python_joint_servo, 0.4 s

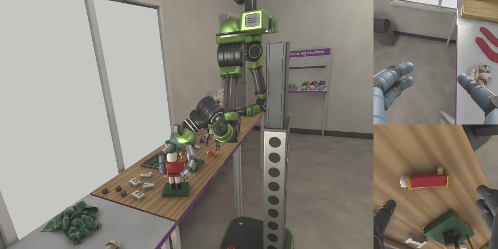R joints -37 -22 111 -31 -72 -99, 332 -69 935, 1 20 -98, -82 56 10, 120, tips 0 -69 146, 12 68 147, -12 68 147. L joints 97 18 110 45 -87 83, 99 825 1246, 0 71 -70, 100 2 2, 66, tips 0 42 145, 12 -41 146, -12 -41 147. Torso joints 821. Base. Camera -261 1380 1597, 45 -84 -30, -89 -45 -9
right.servo_j([-0.649, -0.376, 1.941, -0.539, -1.254, -1.735])
right.gripper.move(0.120)
right.move_thumb(0.000, -0.069, 0.146)
right.move_index(0.012, 0.068, 0.147)
right.move_middle(-0.012, 0.068, 0.147)
left.servo_j([1.686, 0.320, 1.921, 0.777, -1.522, 1.448])
left.gripper.move(0.066)
left.move_thumb(0.000, 0.042, 0.145)
left.move_index(0.012, -0.041, 0.146)
left.move_middle(-0.012, -0.041, 0.147)
torso.move(0.821)
base.move(0.000, 0.000, 0.000)

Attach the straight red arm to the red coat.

right.servo_j([-0.604, -0.384, 1.892, -0.574, -1.204, -1.693])
right.move_thumb(0.000, -0.069, 0.145)
right.move_middle(-0.012, 0.067, 0.146)
left.servo_j([1.686, 0.319, 1.923, 0.777, -1.522, 1.448])
left.move_index(0.012, -0.040, 0.147)
